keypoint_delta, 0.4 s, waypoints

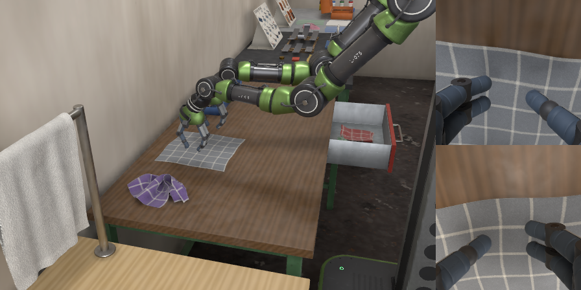R -37 678 1552, 0 100 0, 93 0 -36, 34, tips 0 -26 146, 12 25 147, -12 25 146. L -106 678 1362, 0 100 0, -95 0 33, 34, tips 0 26 146, 12 -25 147, -12 -25 147. Base. Camera 1585, -1 45 89, 100 3 0

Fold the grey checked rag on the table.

R495551504496501501505501498t500500500i500500500m500500500 L489553496497499503505499498t500500500i500500500m500500500 B500500500
